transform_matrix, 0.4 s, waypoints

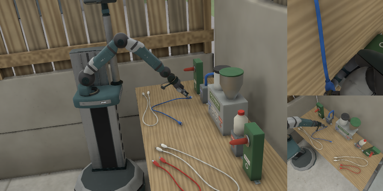R 52 662 899, 56 62 -56, -81 24 -54, 2, tips 15 35 124, 16 60 125, 7 45 63. Base. Camera 1866 509 1780, -90 -7 -42, -3 99 -11
matrix: 0.198 -0.807 0.556 0.052 -0.750 0.240 0.616 0.662 -0.631 -0.539 -0.558 0.899; gripper: 0.002; thumb: 0.015 0.035 0.124; index: 0.016 0.060 0.125; middle: 0.007 0.045 0.063
base: 0.000 0.000 0.000

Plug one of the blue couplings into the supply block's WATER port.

matrix: 0.412 -0.786 0.461 -0.025 -0.726 0.022 0.687 0.663 -0.550 -0.618 -0.562 0.893; gripper: 0.000; thumb: 0.018 0.061 0.113; index: 0.020 0.036 0.113
